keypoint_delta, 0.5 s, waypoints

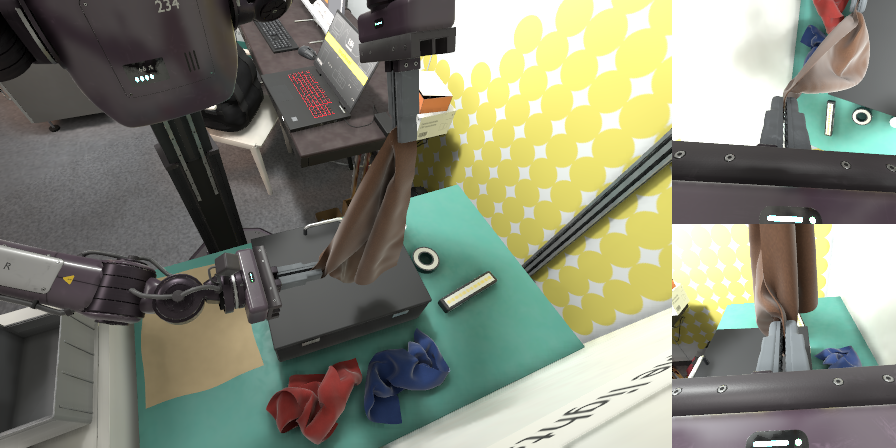R -11 509 258, 91 21 35, 36 -1 -93, 3. L 91 238 301, 17 87 -47, -31 50 81, 2. Base. Camera 848, 5 82 58, 100 -6 0

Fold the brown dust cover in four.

R510511499503492497500493505 L497498494502498497499503504 B500500500
